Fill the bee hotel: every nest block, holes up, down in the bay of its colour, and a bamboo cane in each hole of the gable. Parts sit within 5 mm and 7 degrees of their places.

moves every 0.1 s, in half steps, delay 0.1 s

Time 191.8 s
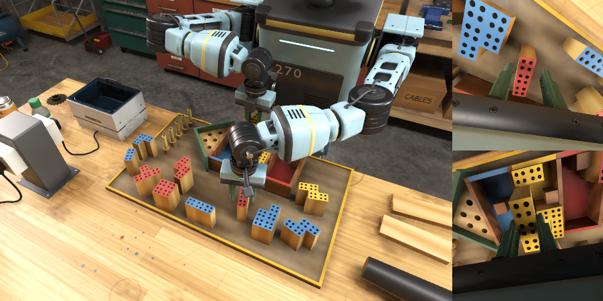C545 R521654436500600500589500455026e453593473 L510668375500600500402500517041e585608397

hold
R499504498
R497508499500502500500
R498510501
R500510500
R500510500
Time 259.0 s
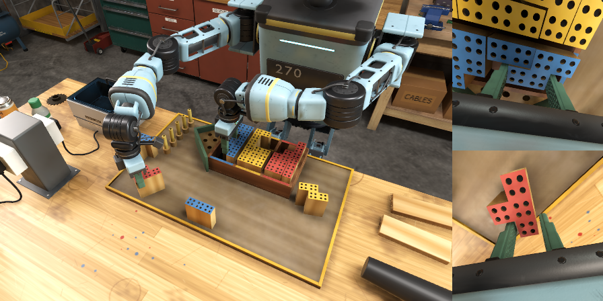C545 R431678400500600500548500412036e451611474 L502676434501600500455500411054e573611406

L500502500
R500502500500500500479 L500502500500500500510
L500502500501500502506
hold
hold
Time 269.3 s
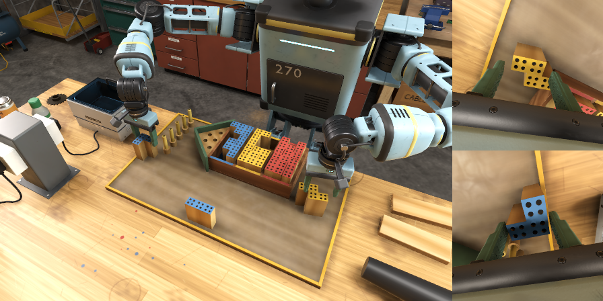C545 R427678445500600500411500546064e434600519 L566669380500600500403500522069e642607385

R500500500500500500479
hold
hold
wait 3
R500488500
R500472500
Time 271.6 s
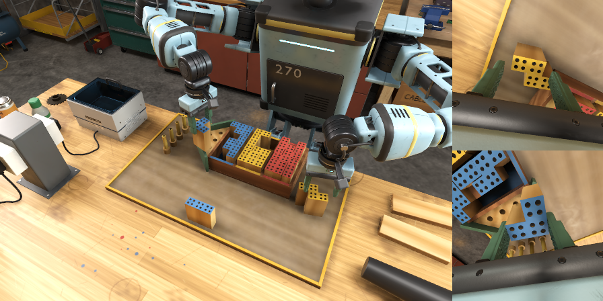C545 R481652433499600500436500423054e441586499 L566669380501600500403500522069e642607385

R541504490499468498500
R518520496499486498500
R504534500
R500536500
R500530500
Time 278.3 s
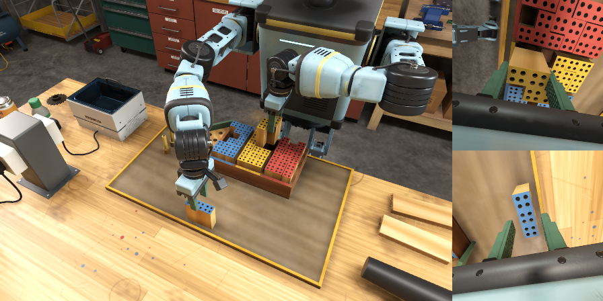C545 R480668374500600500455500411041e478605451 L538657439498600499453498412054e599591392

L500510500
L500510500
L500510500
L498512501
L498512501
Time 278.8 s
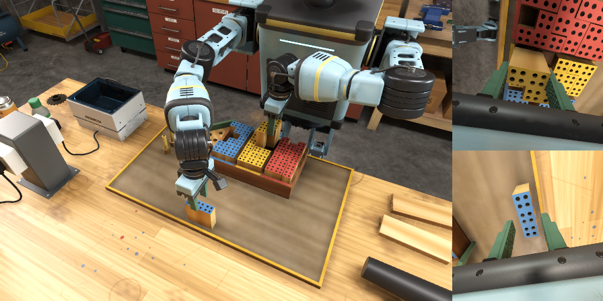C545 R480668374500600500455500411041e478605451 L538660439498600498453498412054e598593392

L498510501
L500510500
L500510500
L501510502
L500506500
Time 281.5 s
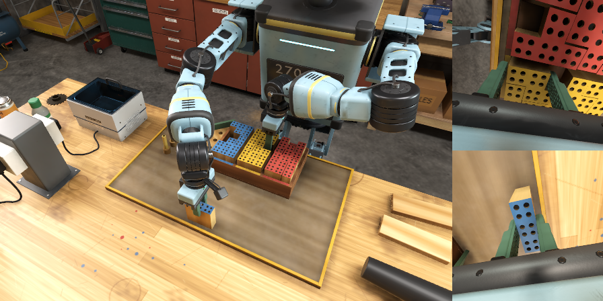C545 R479678374500600500456500410026e479611450 L538677439498600498454498411060e595602392

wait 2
R500488500 L500486500
R500472500 L500466500
R500438500 L502434499
R500412500 L508408494
R501400502 L529408478
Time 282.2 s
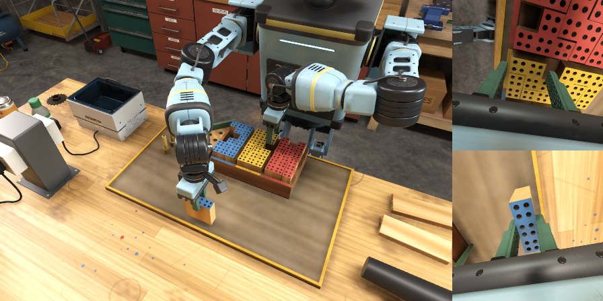C545 R479669374500600500456500410026e478607451 L538666439498600498454498411060e596598391

R502412510501496502500 L555428461500500500510e575454485
R508442532501482502500 L580458443
R516470554502466499500 L595482434501500497500
R520492577501454497500e429468555 L596498436
R523496588501448497500 L589502439
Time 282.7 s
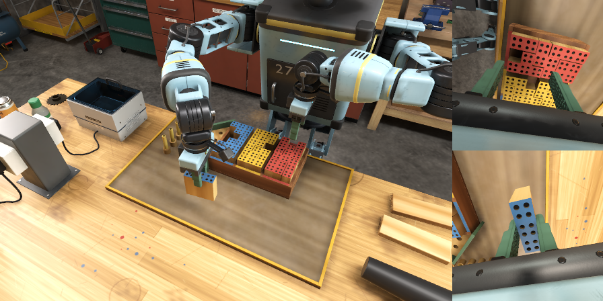C545 R482652382500600500472500404026e470595457 L557653426498600499454498411070e619590387

R527500600501442497500 L589502439
R532500611502432499500 L599502432e634514517
R534500621502426499500 L606500424e642516531
R536498625502424499500 L610500423e639522543
R534502625502424499500 L607502426501500497500e625528550
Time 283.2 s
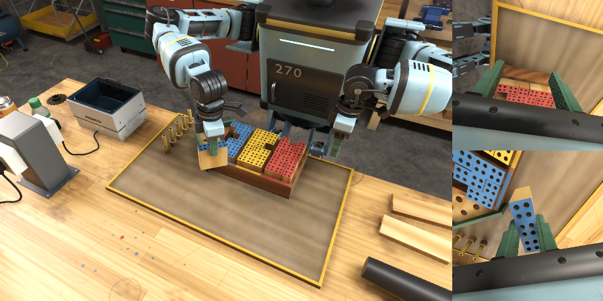C545 R489652411500600499531499405026e452589475 L583653408499600499454499411070e655594390

R533502624502424499500 L600500430e607526554
R533502619502426499500 L580498441e580520549
R531510609504432498500 L551500463e547514531
R523508588502444499500 L526500479e520504515
R513508556502466499500
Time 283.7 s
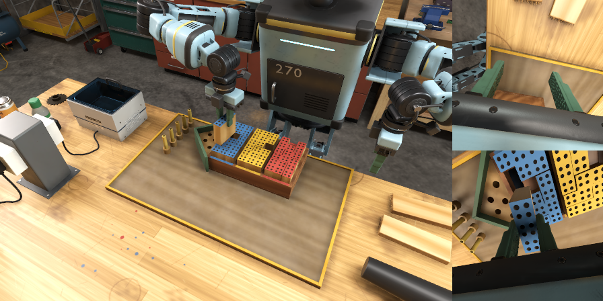C545 R498653441499600500583500444026e442589493 L604653394499600500454500411070e680600402

R507500525501484497500
R504502509502494499500
hold
R500500500
hold
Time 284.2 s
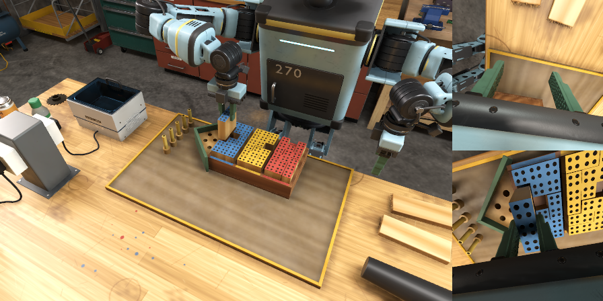C545 R499654447500600500589500454026e441590496 L605653393500600500454500411070e681600403

R500502500
R501506502500498500500
R502508504
R499510503
R498512501
R500512500
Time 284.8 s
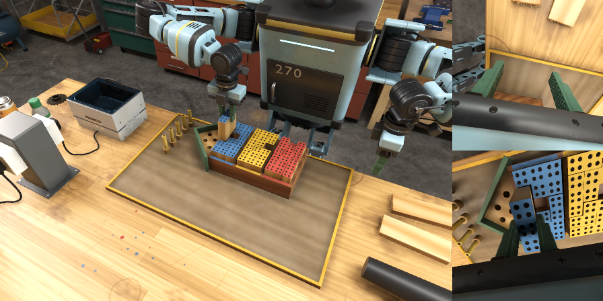C545 R499656447500600500589500455026e440591496 L605653393500600500454500411070e681600403

R503510501
R502510499
R500510500
R500512500
R500512500
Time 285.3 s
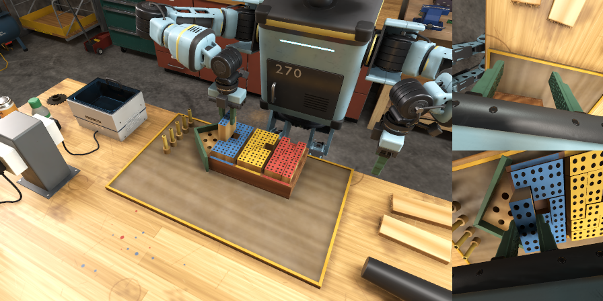C545 R499659447500600500589500455026e440593495 L605653393500600500454500411070e681600403

R502512499
R502510499
R502510499
R500510500
R500512500
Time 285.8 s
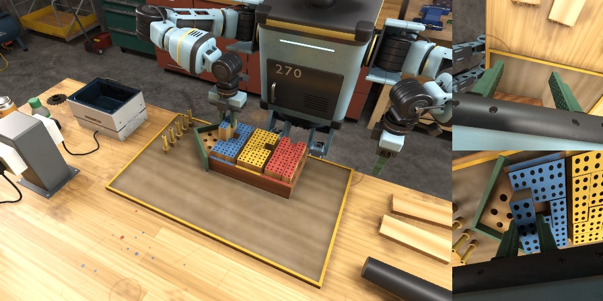C545 R500662447500600500589501455026e440594494 L605653393500600500454500411070e681600403

R500508500499500498500
hold
hold
R500508500
R500522500e502504495
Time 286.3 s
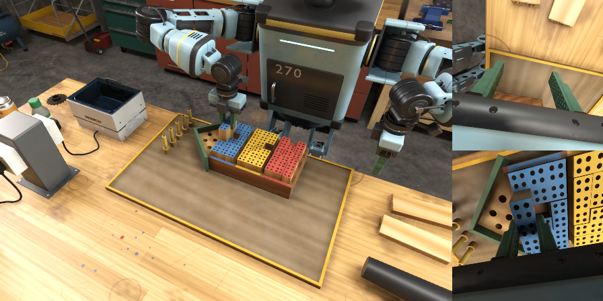C545 R500664447500600500589500455026e440596495 L605653393500600500454500411070e681600403

R501536502
R501544502
R501544502
R500536500
R500522500
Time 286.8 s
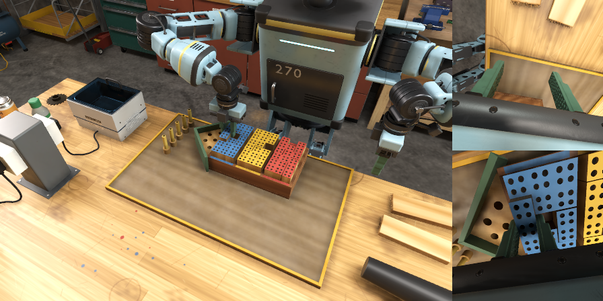C545 R500674447500600500589500455026e440600493 L605653393500600500454500411070e681600403

R500510500498500501510
R500504500498500501506
R500502500500500500500
hold
hold
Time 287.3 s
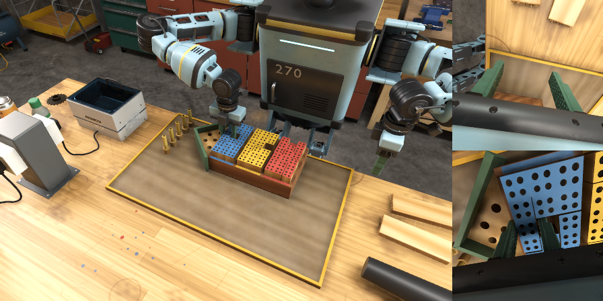C545 R500676447500600499589500454032e440602492 L605653393500600500454500411070e681600403

hold
R500488500
R500474500
R498460501
R497454503
R490466511
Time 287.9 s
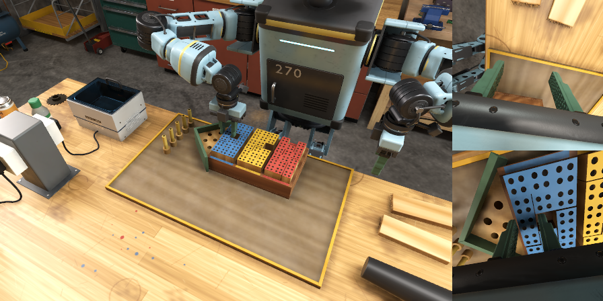C545 R500671447500600499589500455032e440599494 L605653393500600500454500411070e681600403

R479484521500498500496e488488536
R456496543500494500500e476498573
R435500563500492500500e471510608
R422502580500490500500e474522638
R418500584500490500500e488528649
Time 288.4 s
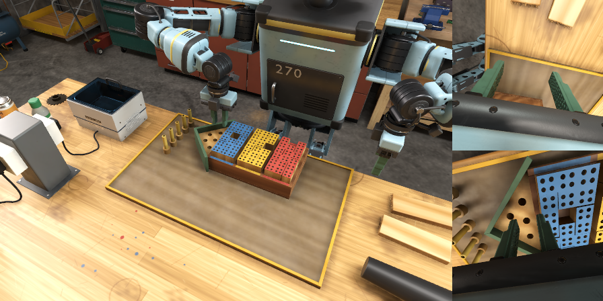C545 R490667456500600499591500458028e435598509 L605653393500600500454500411070e681600403

R415500583502490499500
R417504583503490501500
R423510576501492502500
R435512563501494502500
R456508543501494502500
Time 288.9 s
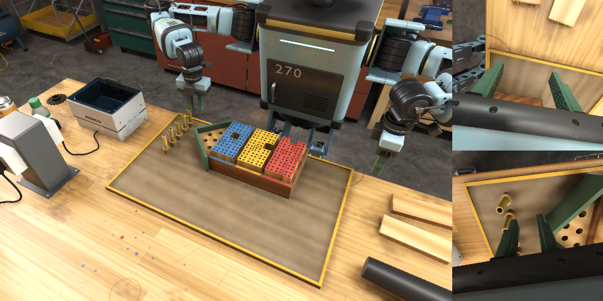C545 R468668478501600499594499466028e437608549 L605653393500600500454500411070e681600403

R477504522
R492502506
hold
hold
hold
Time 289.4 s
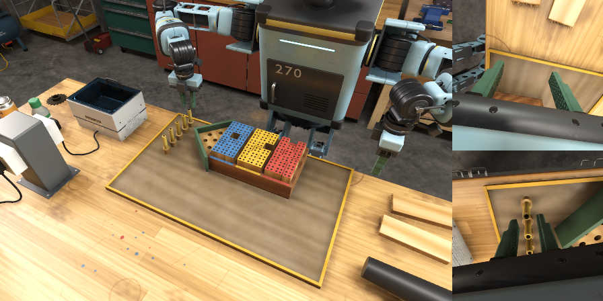C545 R462669485500600500595500468028e441611559 L605653393500600500454500411070e681600403

R498508501
R496516502
R498528501
R500534500
R501532502
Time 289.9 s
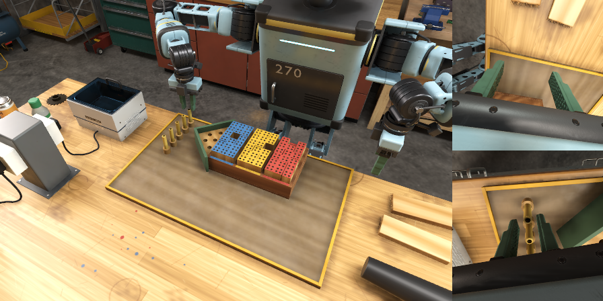C545 R462673485500600500595500468028e441611559 L605653393500600500454500411070e681600403

R500524500500500500495
R500516500
R500508500
hold
hold
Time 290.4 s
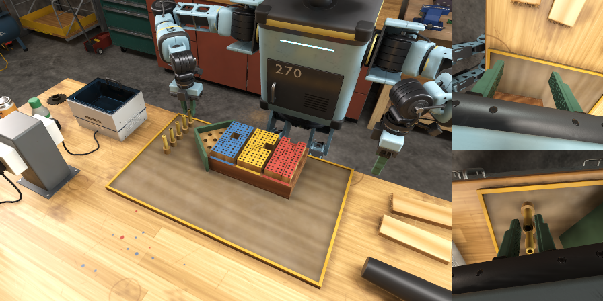C545 R461678485500600500595500468023e440611558 L605653393500600500454500411070e681600403

R500500500499500498477
hold
R500500500500500500500
hold
hold
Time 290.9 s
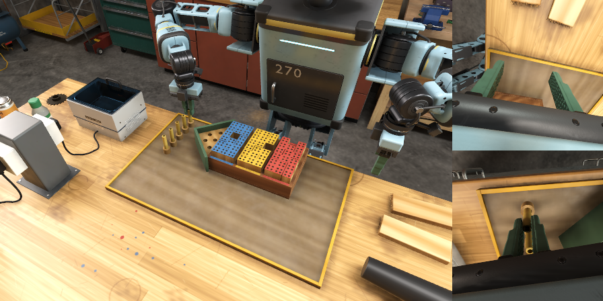C545 R461678485500600500595500468013e440611558 L605653393500600500454500411070e681600403

hold
R500486500
R500468500
R500436500
R500408500
R503402497
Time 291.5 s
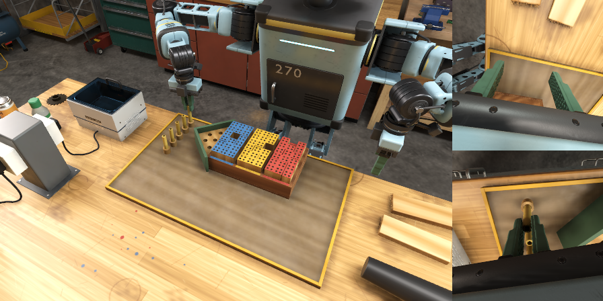C545 R461671485500600500595500468013e441611559 L605653393500600500454500411070e681600403

R511414490
R532446470503500501500
R558476449e468458411
R580496430e470444379
R593498420e478442358 L502500499
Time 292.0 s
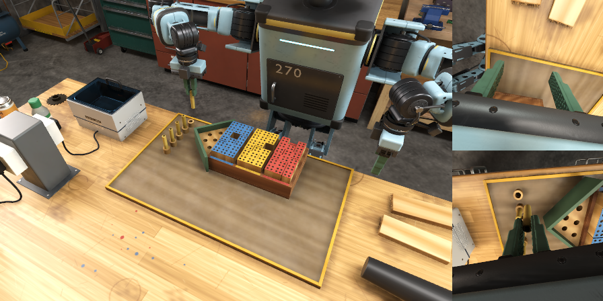C545 R469653479500600500595500468013e437605548 L605653393500600500454500411070e681600403

R594502421e495448350
R585502427e506458365
R562500447
R535508471
R514530487
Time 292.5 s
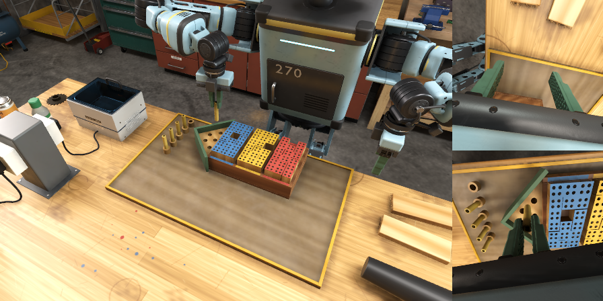C545 R491652460499600500595501469013e436592513 L605653393500600500454500411070e681600403

R503550497
R500550500
R500536500
R501520502
hold
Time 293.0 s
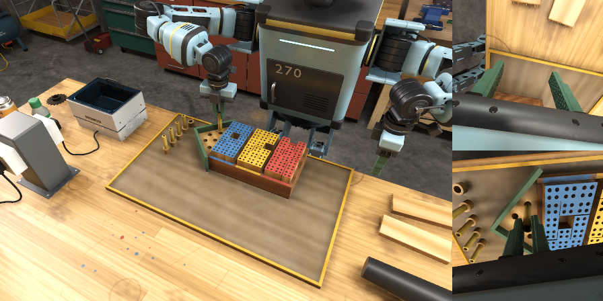C545 R492662458500600500595500468013e436596509 L605653393500600500454500411070e681600403

R500500500
hold
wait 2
R500502500
R500506500
R500510500
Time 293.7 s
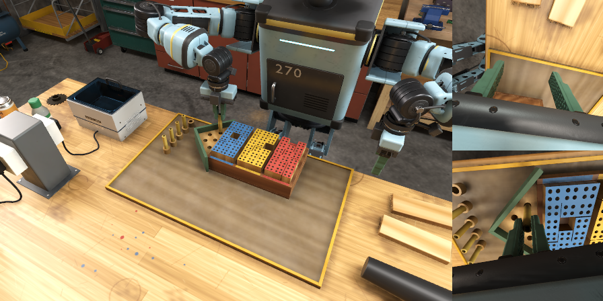C545 R492663458500600500595500468013e436597509 L605653393500600500454500411070e681600403

R500512500
R500512500
R500510500
hold
hold
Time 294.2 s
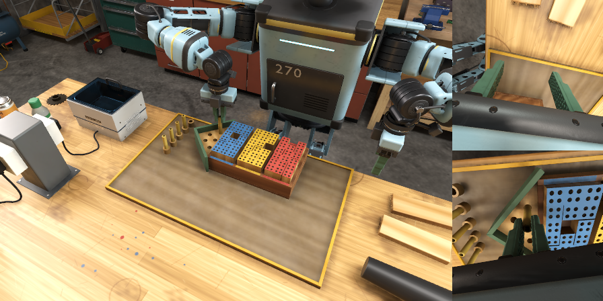C545 R492666458500600500595500468013e436598508 L605653393500600500454500411070e681600403

hold
R500506500e501496497
R500516500e499500498
R500528500
R500536500
R503534501
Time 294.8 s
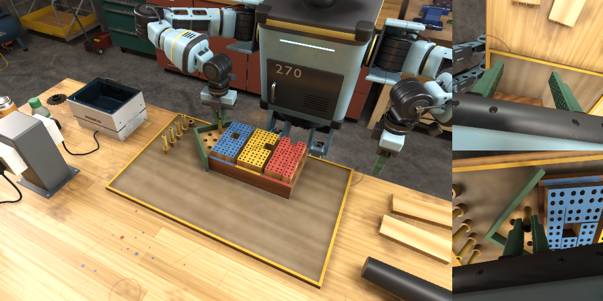C545 R492670458500600500595500468013e436599508 L605653393500600500454500411070e681600403

R502526499499500498500
R500516500
R500508500500500500510
R500504500500500500506
hold
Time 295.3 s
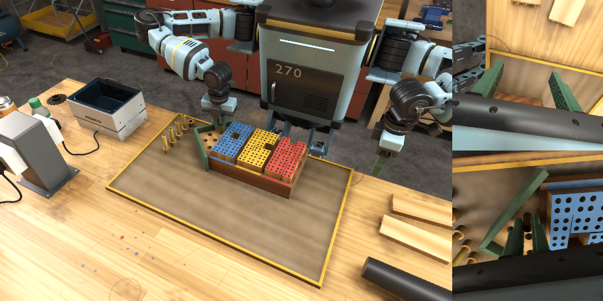C545 R492676458500600500595500468014e436603507 L605653393500600500454500411070e681600403

hold
hold
hold
R500484500
R500468500
R496456502
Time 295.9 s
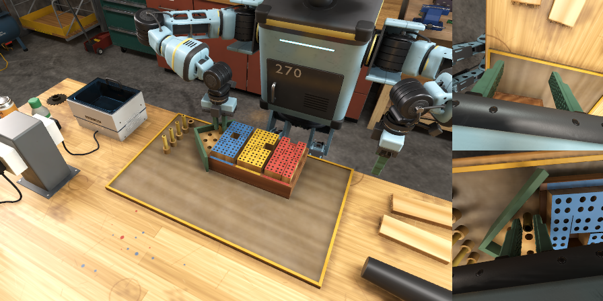C545 R492675458500600500595500468019e435602507 L605653393500600500454500411070e681600403

R489456505
R466472516
R436490529500500500509e490502584
R408500545
R390502553
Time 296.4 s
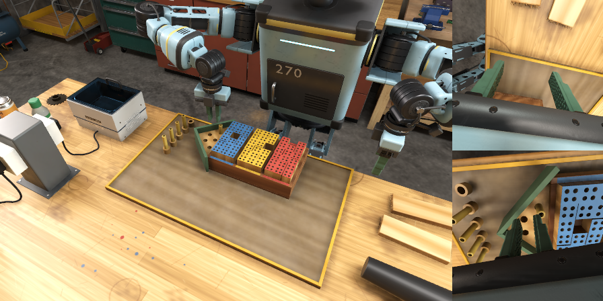C545 R485667461500600500595500468020e434600519 L605653393500600500454500411070e681600403

R387508555
R399512549
R432510534
R462504518
R483502506
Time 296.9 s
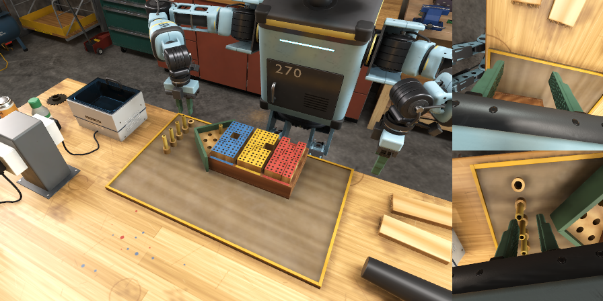C545 R459669475501600500595499468028e437607548 L605653393500600500454500411070e681600403

hold
hold
hold
R500508500
R500516500
R500528500
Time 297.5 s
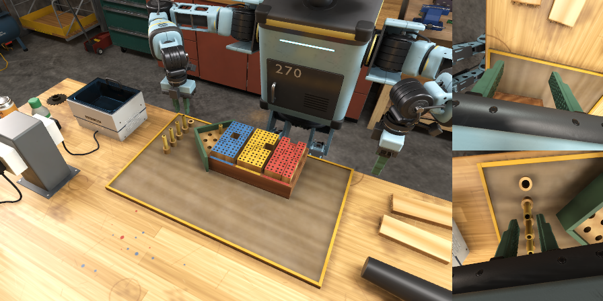C545 R457669476500600500595500468028e437608550 L605653393500600500454500411070e681600403

R500534500
R500532500
R500526500500500500495
R500516500
hold
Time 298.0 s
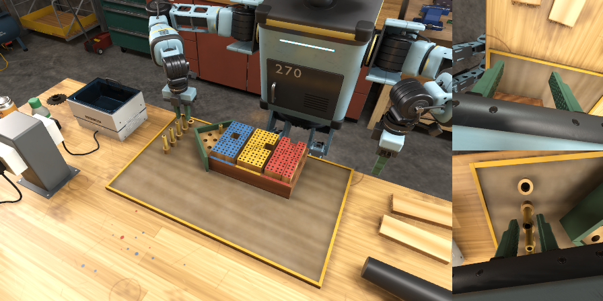C545 R457677475500600500595500468025e437609549 L605653393500600500454500411070e681600403

R500502500
R500500500498500501477
hold
R500500500500500500500
hold
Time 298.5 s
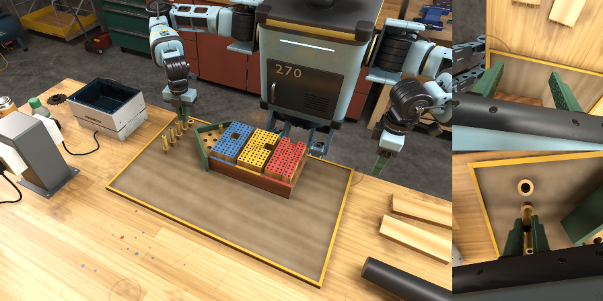C545 R457678476500600500595500468013e437609549 L605653393500600500454500411070e681600403

hold
hold
R500488500
R500472500
R500442500
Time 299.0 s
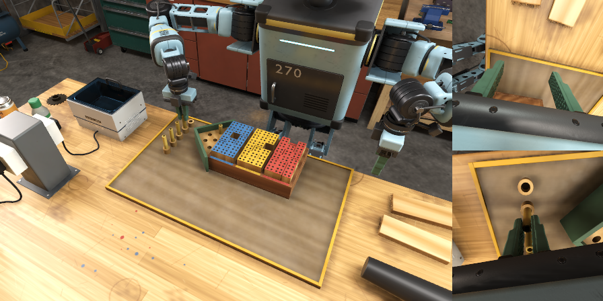C545 R457676475500600500595500468013e437609549 L605653393500600500454500411070e681600403

R500418500
R501406497
R506412495503496501500
R523438483503486501500e489472467
R544470466500474500500
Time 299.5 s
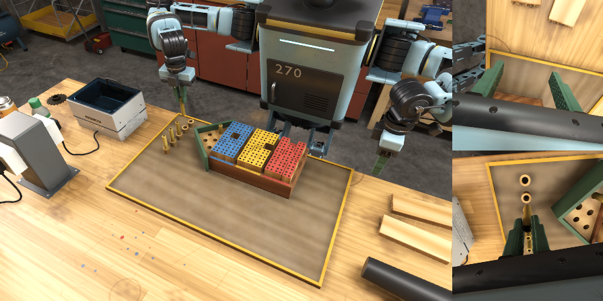C545 R458655475500600500596500471013e437606549 L605653393500600500454500411070e681600403

R568488447500460500500
R585498436500450500500
R586502438500450500500e496460387
R574502446499456498500
R549502464499472498500
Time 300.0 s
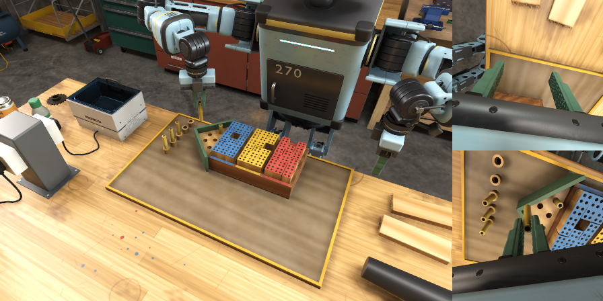C545 R478652460499600500600501510013e434596526 L605653393500600500454500411070e681600403

R525510482499486498500
R508530494
R502550499
R500550500
R500534500
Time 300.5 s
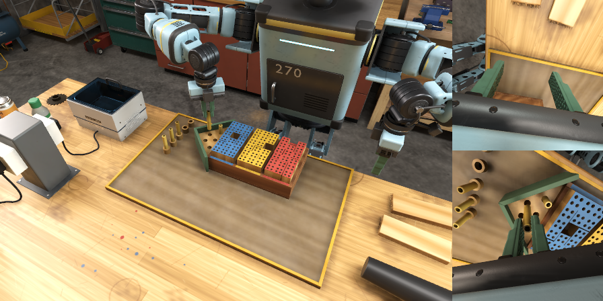C545 R483660456500600500598500520013e435596516 L605653393500600500454500411070e681600403

R500516500
hold
hold
R500502500
R500506500
R500510500
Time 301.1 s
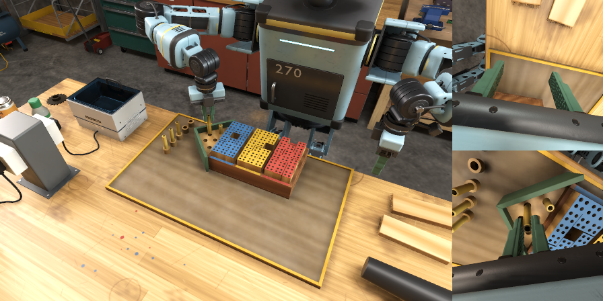C545 R483663456500600500598500519013e434599515 L605653393500600500454500411070e681600403

R500510500
R500510500
R500512500e498498501
hold
R500502500
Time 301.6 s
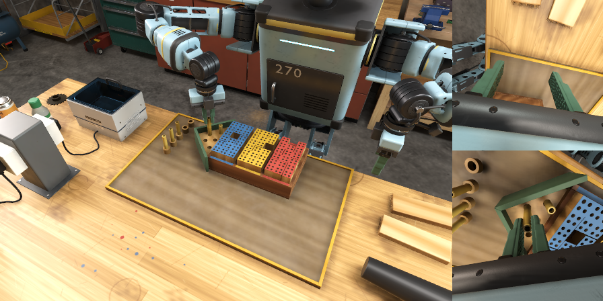C545 R483666456500600500598500519013e434599515 L605653393500600500454500411070e681600403

hold
hold
R500508500
R500516500
R500528500
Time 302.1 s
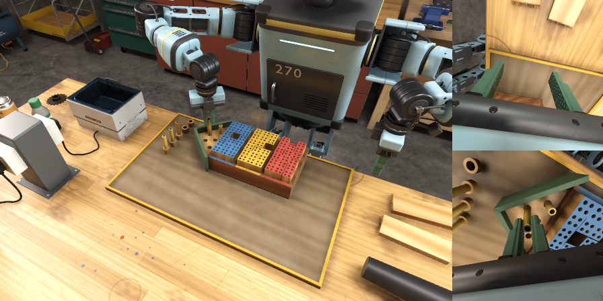C545 R483668456500600500598500519013e434599515 L605653393500600500454500411070e681600403

R501536502
R500534500
R500526500
R500516500499500498500
R500508500499500498510
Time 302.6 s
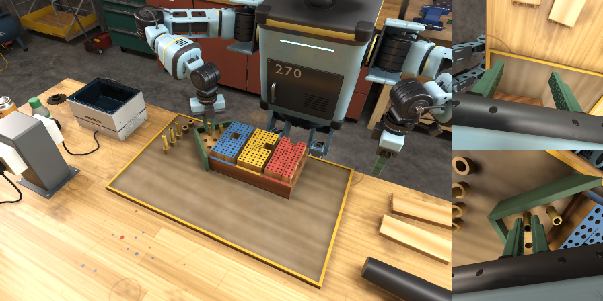C545 R483676456500600500598500519013e434603513 L605653393500600500454500411070e681600403

R500502500500500500506
hold
hold
hold
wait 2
R500488500
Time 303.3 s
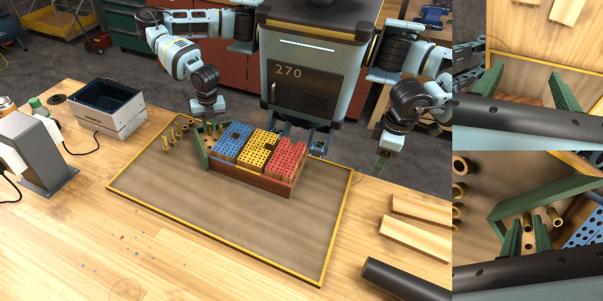C545 R483676456500600500598500520019e434604514 L605653393500600500454500411070e681600403

R500474500
R498460501
R495454503500502500500
R475466507500512500500e500484529
R453486513500524500509
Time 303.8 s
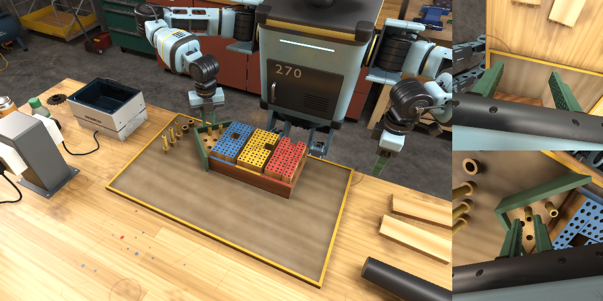C545 R482667456500600500598500518019e434601516 L605653393500600500454500411070e681600403

R422500523500538500500
R400504531500548500500
R396508533500550500500
R408512530501546502500
R439510520501532502500
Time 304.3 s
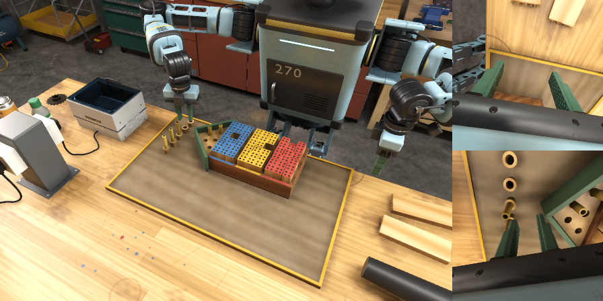C545 R459668464501600500598499479028e434604535 L605653393500600500454500411070e681600403

R469504510500516500500
R488500503500506500500
hold
R500500500
hold
R500502500
R500508500
